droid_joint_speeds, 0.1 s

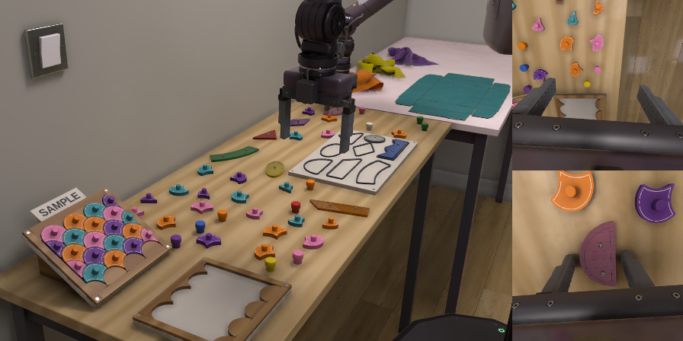R joints 79 53 -122 60 -49 13 -143, 492 -480 15, 0 0 -100, 92 -39 0, 62. L joints 129 63 -142 98 -71 14 -172, 464 408 236, 0 -1 -100, -93 36 0, 110. Torso joints 842. Base. Camera 354 1403 609, 19 -89 -40, -98 -22 1

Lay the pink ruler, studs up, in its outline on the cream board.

[-0.01, -0.03, -0.01, -0.04, -0.01, 0.03, -0.01, 0.80, 0.00, 0.00, 0.00, 0.00, 0.00, 0.00, 0.00, 0.00, 0.000, 0.000, 0.000, 0.00]
